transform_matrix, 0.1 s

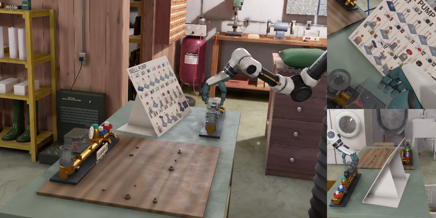R 480 -416 1011, 0 -1 -100, 91 -42 0, 49, tips 15 11 125, 21 76 126, 4 75 125, -13 75 122, -28 72 109. Base. Camera 1215 1206 1482, -29 -92 -28, -96 29 4
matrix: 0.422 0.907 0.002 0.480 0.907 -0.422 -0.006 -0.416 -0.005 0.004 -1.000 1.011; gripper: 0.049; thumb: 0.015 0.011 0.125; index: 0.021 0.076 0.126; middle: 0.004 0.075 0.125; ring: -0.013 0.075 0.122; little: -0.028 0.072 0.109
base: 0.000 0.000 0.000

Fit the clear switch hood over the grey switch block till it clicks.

matrix: 0.422 0.907 0.001 0.481 0.907 -0.422 -0.006 -0.416 -0.005 0.004 -1.000 1.008; gripper: 0.034; thumb: 0.014 0.042 0.119; index: 0.020 0.059 0.122; middle: 0.004 0.067 0.123; ring: -0.012 0.071 0.121; little: -0.027 0.069 0.109
